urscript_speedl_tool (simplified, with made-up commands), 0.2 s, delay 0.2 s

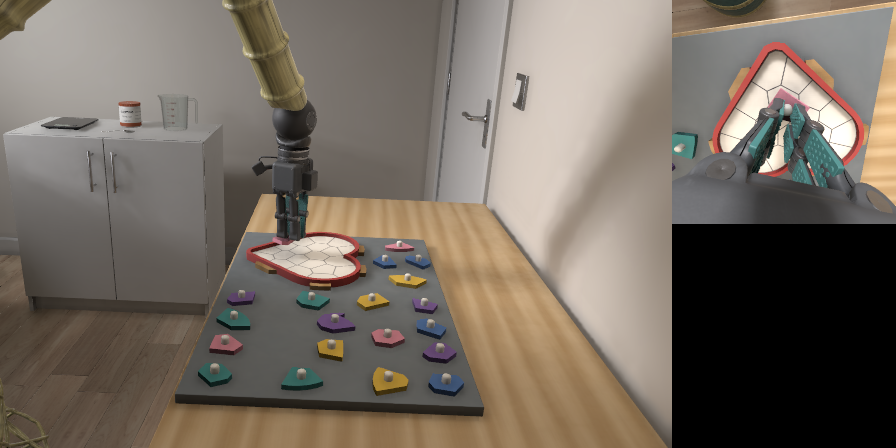R -74 427 1176, -1 100 0, 40 1 91, 12. Base. Camera 1310, 1 33 94, 100 -4 0

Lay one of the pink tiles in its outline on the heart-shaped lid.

speedl(in_tool([0.026, 0.044, 0.022, 0.02, 0.02, 0.15]), a=5)
rq_move(255)
set_base([0.000, 0.000, 0.00])
